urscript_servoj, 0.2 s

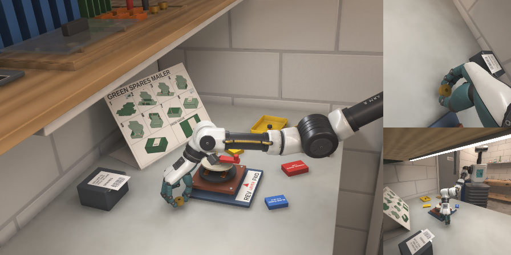R joints 51 19 46 25 -62 -22, 663 -397 888, 0 0 -100, 99 11 0, 22, tips 15 29 125, 25 66 126, 6 66 125, -10 40 61, -21 39 55. Torso joints 377. Base. Camera 795 572 1620, -17 -88 -45, -97 23 -8
servoj([0.8903, 0.3256, 0.8095, 0.4338, -1.0904, -0.3821])
rq_move(197)
set_thumb([0.015, 0.029, 0.125])
set_index([0.025, 0.066, 0.126])
set_middle([0.006, 0.066, 0.125])
set_ring([-0.010, 0.040, 0.061])
set_little([-0.021, 0.039, 0.055])
set_torso([0.377])
set_base([0.000, 0.000, 0.0000])

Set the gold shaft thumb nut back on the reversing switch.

servoj([0.8620, 0.3916, 0.9532, 0.5542, -1.2414, -0.4804])
rq_move(236)
set_thumb([0.016, 0.042, 0.121])
set_index([0.023, 0.057, 0.124])
set_middle([0.006, 0.061, 0.123])
set_ring([-0.010, 0.040, 0.059])
set_little([-0.020, 0.039, 0.055])
